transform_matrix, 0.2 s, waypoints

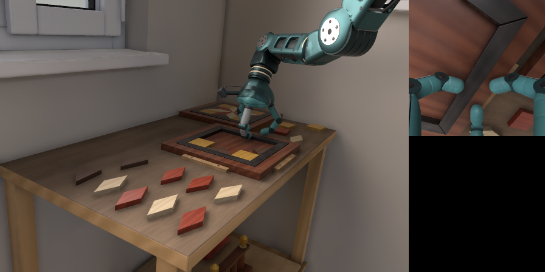R 490 4 16, 7 -10 -99, 49 -87 12, 40, tips 0 -29 136, 24 14 136, -25 14 136. Base. Camera -275 598 308, 83 -47 -30, -47 -88 8
matrix: 0.872 0.485 0.068 0.490 0.490 -0.866 -0.100 0.004 0.010 0.120 -0.993 0.016; gripper: 0.040; thumb: 0.000 -0.029 0.136; index: 0.024 0.014 0.136; middle: -0.025 0.014 0.136
base: 0.000 0.000 0.000

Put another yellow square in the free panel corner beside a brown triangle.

matrix: 0.872 0.484 0.070 0.488 0.489 -0.867 -0.091 0.005 0.016 0.114 -0.993 0.020; gripper: 0.041
